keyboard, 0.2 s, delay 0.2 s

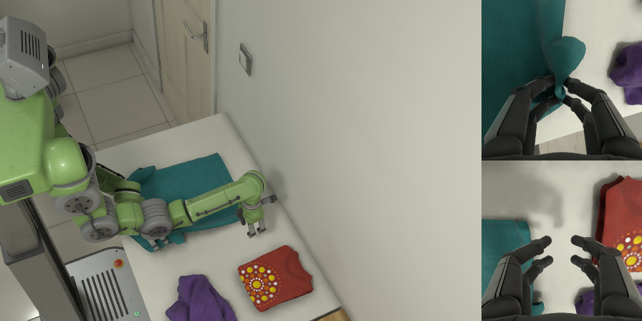R 108 1561 915, 6 100 3, 43 0 -90, 29, tips 19 -23 147, 18 22 147, -18 23 147, -18 -23 146. L -201 1626 876, 37 90 -21, 40 -36 -84, 1, tips 18 5 147, 18 -12 146, -18 -10 146, -18 6 147. Base. Camera 1658, 4 79 61, 100 -5 0

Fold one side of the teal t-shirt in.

R> a7 f11 w33 j1 L> k1 l1 x1
